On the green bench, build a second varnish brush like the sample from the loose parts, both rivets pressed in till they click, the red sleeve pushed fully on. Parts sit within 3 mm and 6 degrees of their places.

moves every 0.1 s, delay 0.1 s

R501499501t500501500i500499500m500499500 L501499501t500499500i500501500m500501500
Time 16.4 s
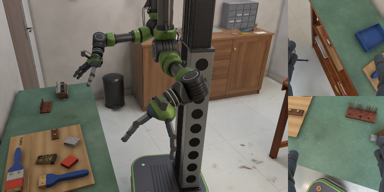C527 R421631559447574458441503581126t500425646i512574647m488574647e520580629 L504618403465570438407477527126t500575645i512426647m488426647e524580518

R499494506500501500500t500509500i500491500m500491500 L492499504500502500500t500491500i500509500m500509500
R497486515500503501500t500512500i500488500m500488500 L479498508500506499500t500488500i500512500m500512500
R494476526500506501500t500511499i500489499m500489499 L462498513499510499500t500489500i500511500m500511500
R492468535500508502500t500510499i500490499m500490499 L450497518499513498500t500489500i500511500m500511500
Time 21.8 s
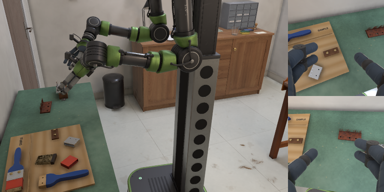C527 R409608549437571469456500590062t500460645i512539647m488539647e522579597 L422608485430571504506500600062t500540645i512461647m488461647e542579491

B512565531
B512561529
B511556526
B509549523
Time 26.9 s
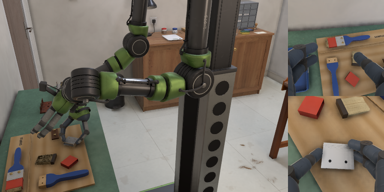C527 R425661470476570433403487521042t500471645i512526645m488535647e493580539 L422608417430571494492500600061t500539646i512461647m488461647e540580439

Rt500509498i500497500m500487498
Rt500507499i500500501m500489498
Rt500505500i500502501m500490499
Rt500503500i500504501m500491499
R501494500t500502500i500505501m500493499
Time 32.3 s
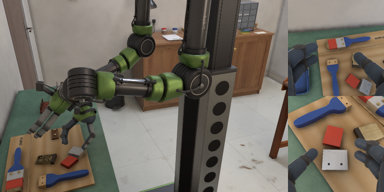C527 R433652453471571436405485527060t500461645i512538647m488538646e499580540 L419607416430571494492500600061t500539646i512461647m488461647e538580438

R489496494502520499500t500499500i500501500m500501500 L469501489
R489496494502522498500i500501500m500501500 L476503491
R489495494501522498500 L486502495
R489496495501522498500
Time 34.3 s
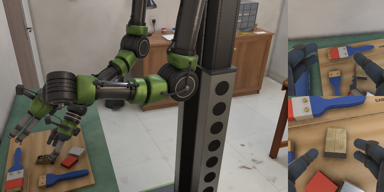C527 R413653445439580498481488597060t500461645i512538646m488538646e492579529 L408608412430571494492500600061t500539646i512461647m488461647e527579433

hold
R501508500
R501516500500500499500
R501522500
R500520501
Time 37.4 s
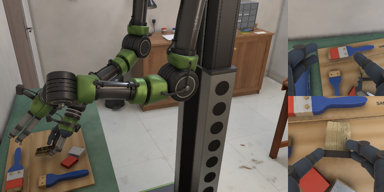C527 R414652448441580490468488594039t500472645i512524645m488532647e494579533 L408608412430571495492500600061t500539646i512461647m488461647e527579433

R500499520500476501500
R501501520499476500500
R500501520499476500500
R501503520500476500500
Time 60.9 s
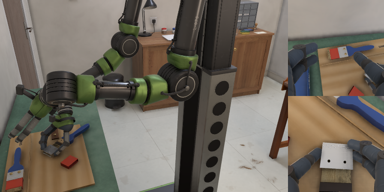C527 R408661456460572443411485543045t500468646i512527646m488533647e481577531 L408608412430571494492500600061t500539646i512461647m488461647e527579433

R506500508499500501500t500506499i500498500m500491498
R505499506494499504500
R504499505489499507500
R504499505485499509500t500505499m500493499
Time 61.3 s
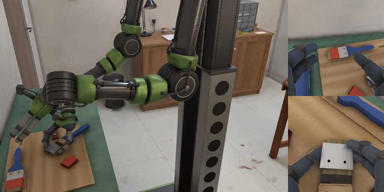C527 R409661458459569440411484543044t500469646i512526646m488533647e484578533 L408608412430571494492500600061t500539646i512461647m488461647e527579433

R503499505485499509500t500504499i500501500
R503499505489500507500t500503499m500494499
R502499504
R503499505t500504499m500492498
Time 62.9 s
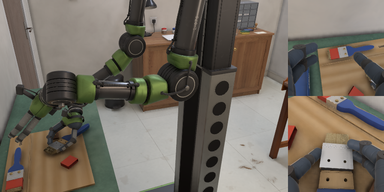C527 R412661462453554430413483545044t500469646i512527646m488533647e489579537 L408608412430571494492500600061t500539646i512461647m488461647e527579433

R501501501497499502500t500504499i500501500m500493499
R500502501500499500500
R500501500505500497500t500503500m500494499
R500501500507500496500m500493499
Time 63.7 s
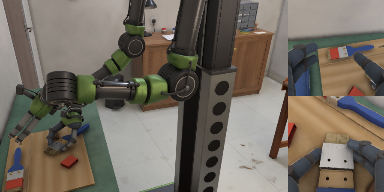C527 R412662462455558432412483544044t500469645i512526646m488533647e488579537 L408608412430571494492500600061t500539646i512461647m488461647e527579433

R505500507
R506500508501500500500t500504500
R506499508502500499500t500503500i500501500
R506499509503500498500
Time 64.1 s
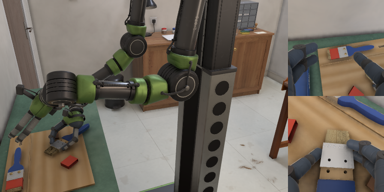C527 R413662464455558432412483544044t500469646i512526646m488534647e490579538 L408608412430571494492500600061t500539646i512461647m488461647e527579433

R506499509503500498500t500503499m500493499
Rt500502499i500501500m500494499
hold
Rt500504499m500492498
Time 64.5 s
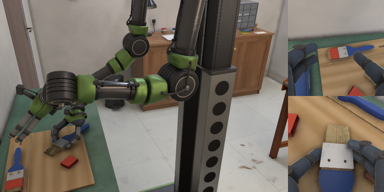C527 R415662467456561434411483543045t500468645i512527646m488533647e493580539 L408608412430571494492500600061t500539646i512461647m488461647e527579433

Rt500507499i500497500m500490498
Rt500510498i500495499m500488498
R501500501t500509498i500497499m500490498
Rt500506499m500491499
R501499502501500500500t500504500i500502501m500492499
R501499503t500503500i500503501m500493499
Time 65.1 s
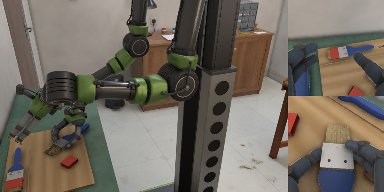C527 R415662467456561434411483543042t500469645i512523645m488533647e493580539 L408608412430571494492500600061t500539646i512461647m488461647e527579433

R501499504i500503501
R502499504t500503499m500494499
R503500504i500502500
hold
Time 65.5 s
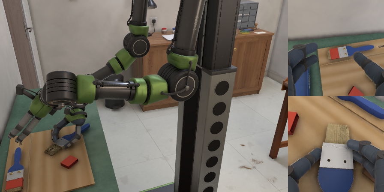C527 R415661468456562435411483543044t500468645i512526646m488533647e493580539 L408608412430571494492500600061t500539646i512461647m488461647e527579433

Rt500503500
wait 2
Rt500502500m500496500
Rt500500499m500499500
Rt500499500i500501500m500501500
Rt500497500i500503500m500502500
Rt500496500i500504500m500504500
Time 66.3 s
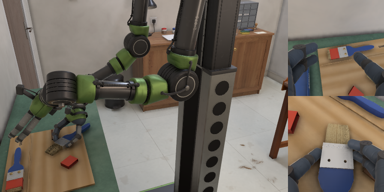C527 R416662469456562435411483543046t500468645i512528646m488535647e494580539 L408608412430571494492500600061t500539646i512461647m488461647e527579433

Rt500492500i500509500m500506500
Rt500490500i500509500
Rt500489500m500502499
Rt500490500i500504500
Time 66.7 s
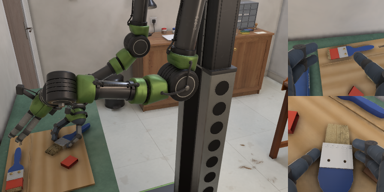C527 R415661469456562435411483543058t500463645i512537646m488540647e494580539 L408608412430571494492500600061t500539646i512461647m488461647e527579433

Rt500491501
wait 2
R502497500t500493500
R502489500
R502481500t500495500
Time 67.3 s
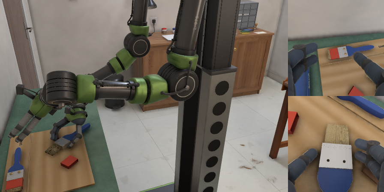C527 R415661469456562435411483543065t500458646i512539646m488540646e494580539 L408608413430571494492500600061t500539646i512461647m488461647e527579433

R500475500t500502500
R501478500t500505500
Rt500505500
R500494500
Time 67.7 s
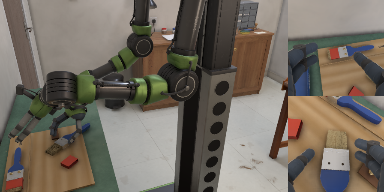C527 R416654469456562435411483543067t500456646i512539646m488540646e498580541 L408608412430571494492500600061t500539646i512461647m488461647e527579433

Rt500502500
hold
hold
R499498504500501501500t500506500i500493501m500493501
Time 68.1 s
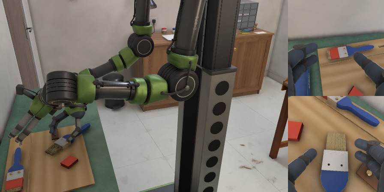C527 R416653469456562435411483543064t500459646i512539646m488540646e498580541 L408608412430571494492500600061t500539646i512461647m488461647e527579433

R498497507500501502500t500512500i500488501m500488501
R495497512499502504500t500512500i500488500m500488500
R494496515499503505500t500512500i500488500m500488500
R491496519499503506500t500512500i500487500m500487500
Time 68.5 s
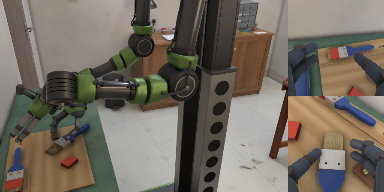C527 R415652470455561435412481544044t500469646i512529647m488530647e499580541 L408608412430571494492500600061t500539646i512461647m488461647e527579433

R490496521499504507500t500509500i500492500m500492500
R488497523499504508500t500510497i500492498m500492498
R489499524499504508500t500503500i500496500m500496500
R489501525500504508500t500508497i500493498m500493498
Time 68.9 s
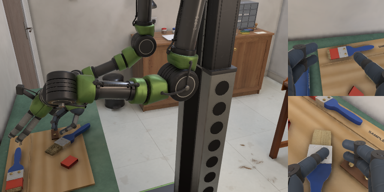C527 R411651477447556436416475548020t500481645i512518646m488518646e502580542 L408608412430571494492500600061t500539646i512461647m488461647e527579433

R489504525500504508500t500519492i500485494m500485494
R489506523500504507500t500502500i500498500m500498500
R489507521500504507500t500505499i500495499m500494499
R491507519500503506500t500489505i500508503m500508503
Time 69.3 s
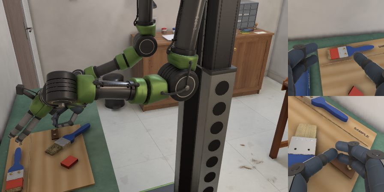C527 R407652486439551439421468552000t500494640i512507643m488508643e503580543 L408608412430571494492500600061t500539646i512461647m488461647e527579433

R492507517500503506500m500506502
R494505513500502504500
R496504509500501503500i500503501m500503501
hold
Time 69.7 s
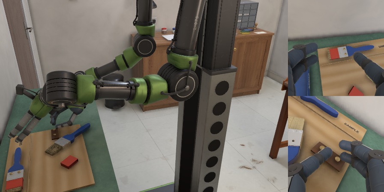C527 R403655492434546441425463554013t500484645i512514646m488514646e502580542 L408608412430571494492500600061t500539646i512461647m488461647e527579433

R500501503
hold
hold
R501499500
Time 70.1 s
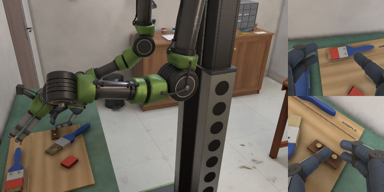C527 R403655493433546441425462555015t500483645i512515646m488515646e501580542 L408608412430571494492500600061t500539646i512461647m488461647e527579433

R501500499
R498505498
R495510497500501501500
R495514498
R498514499
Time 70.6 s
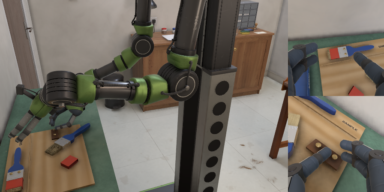C527 R401657492433545441426461555015t500483645i512515646m488515646e500580542 L408608412430571494492500600061t500539646i512461647m488461647e527579433

R500510501
hold
hold
hold
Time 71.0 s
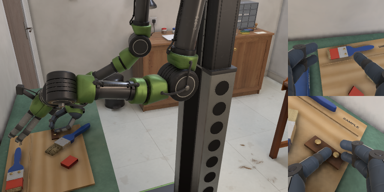C527 R401660492433545441426461555014t500484645i512515646m488515646e497580542 L408608412430571494492500600061t500539646i512461647m488461647e527579433

hold
R501500500
R501499500
hold
Rt500498501
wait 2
R500501501t500504500i500496500m500496500
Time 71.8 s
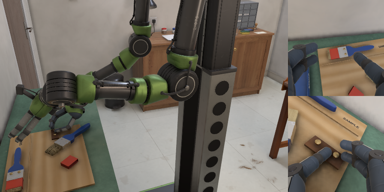C527 R401660492433545441426461555014t500484645i512515646m488515646e497580542 L408608412430571494492500600061t500539646i512461647m488461647e527579433

R500502501t500505500
Ri500496500m500496500
Rt500502500i500499500m500499500
Rt500501499i500499499m500498499
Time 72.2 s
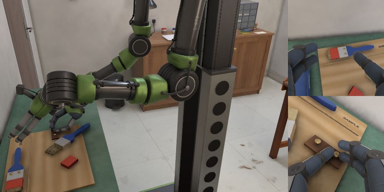C527 R401661492433545441426461555006t500488645i512511646m488512647e496580542 L408608412430571494492500600061t500539646i512461647m488461647e527579433

Rt500502499
Ri500499500
Rm500498500
Rt500501500
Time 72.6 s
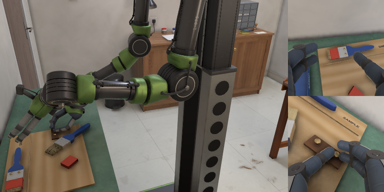C527 R401661492433545441426461555005t500489645i512511646m488512646e496580542 L408608412430571494492500600061t500539646i512461647m488461647e527579433

hold
hold
R501498500
R501496500
R501493500
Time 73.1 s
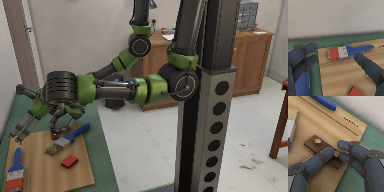C527 R401661492433545442426461555005t500489645i512510646m488512647e497580542 L408608412430571494492500600061t500539646i512461647m488461647e527579433

R501490500
R501487500
R501487501
R501490501
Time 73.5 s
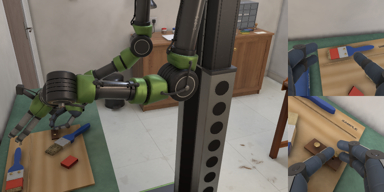C527 R401657492433545441426461555005t500489645i512510646m488512647e498580542 L408608412430571494492500600061t500539646i512461647m488461647e527579433

hold
hold
hold
R509494489501500502500
R518490476503500504500
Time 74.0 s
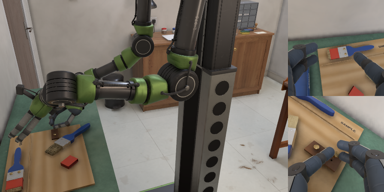C527 R401656493433545442426461555005t500489645i512510646m488512647e500580542 L408608412430571494492500600061t500539646i512461647m488461647e527579433

R530490461505500506500
R536493454506500507500
R535499456505500507500
R529503465504499506500m500497499
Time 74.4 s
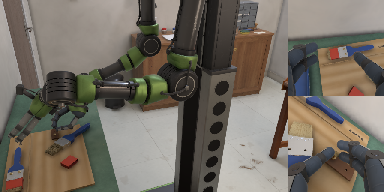C527 R409653482430544444429454553005t500489645i512510646m488512647e508580544 L408608412430571494492500600061t500539646i512461647m488461647e527579433

R517504479
hold
R502500498m500498499
hold
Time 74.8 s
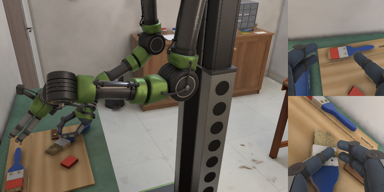C527 R416654472428543445431449551005t500489645i512510646m488511647e511580547 L408608412430571494492500600061t500539646i512461647m488461647e527579433

hold
R500502502500500501500
R499505503
R499506503501500501500
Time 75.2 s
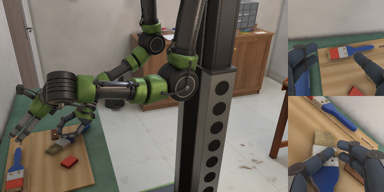C527 R416654472428543445431449551005t500489645i512510646m488511647e511580547 L408608412430571494492500600061t500539646i512461647m488461647e527579433

R499505502501500501500
R500503501
hold
hold
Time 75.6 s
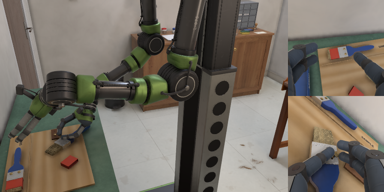C527 R415656473428542446431447550005t500489645i512510646m488511647e510580547 L408608412430571494492500600061t500539646i512461647m488461647e527579433

hold
R501501501
R501503501
R501504501
R501504500
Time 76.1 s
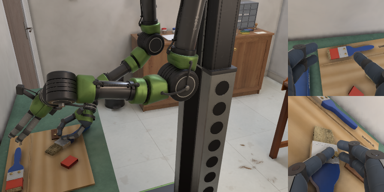C527 R415657473428542446431447550005t500489645i512510646m488511647e510580546 L408608412430571494492500600061t500539646i512461647m488461647e527579433

R501503500
hold
hold
hold
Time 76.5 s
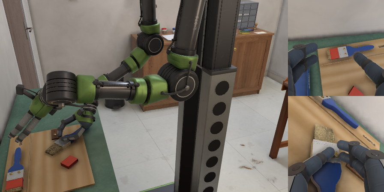C527 R415658473427542446432447550005t500489645i512510646m488511647e509580546 L408608412430571494492500600061t500539646i512461647m488461647e527579433

Rm500499500
Rt500499500m500499500
Rt500498500i500502500m500501500
Rt500497500m500502500
hold
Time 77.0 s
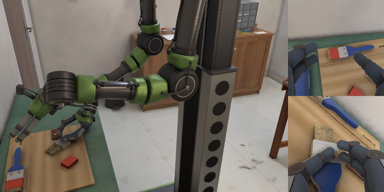C527 R415658473428542446432447550005t500489645i512511646m488512647e509580546 L408608412430571494492500600061t500539646i512461647m488461647e527579433

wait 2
Rt500497501
hold
Rt500496501
hold
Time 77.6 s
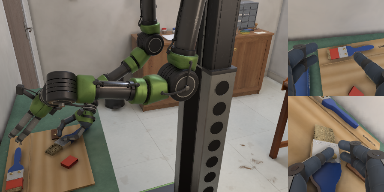C527 R415658473427542446432447550008t500488644i512512646m488514647e509580546 L408608412430571494492500600061t500539646i512461647m488461647e527579433

Rt500496502
R502498500499500499500t500496502
R502495500498500497500t500495502
R502493499495500493500
R502493498492500490500
R502495497490500487500t500501499i500501500
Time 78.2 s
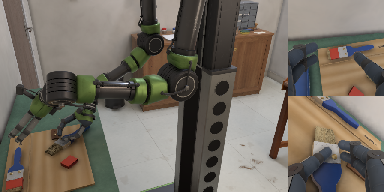C527 R416657473430544444429453552012t500484646i512512646m488514647e509580546 L408608412430571494492500600061t500539646i512461647m488461647e527579433

R503496497489500485500
R503497497489500485500
R503497497490500486500
R503499498492500489500
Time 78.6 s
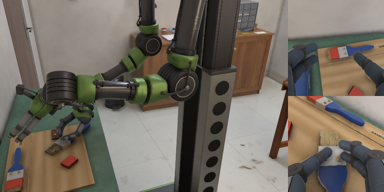C527 R417656471437548438423473557011t500485645i512513646m488514647e507580545 L408608412430571494492500600061t500539646i512461647m488461647e527579433

R502502499495500493500
R501506499
R500509499
R500510499
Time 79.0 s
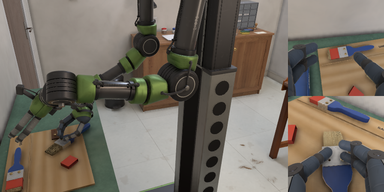C527 R417657471441549436421482559011t500485645i512513646m488514647e504580543 L408608412430571494492500600061t500539646i512461647m488461647e527579433

R500512499
R500513499
hold
hold
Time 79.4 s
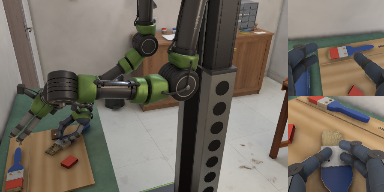C527 R416658470440548435421481559011t500485645i512513646m488513645e502580543 L409608413429571494492500600061t500539646i512461647m488461647e527579433

hold
hold
R502499500t500498500i500502500m500503502
R501488501500499498500m500504503
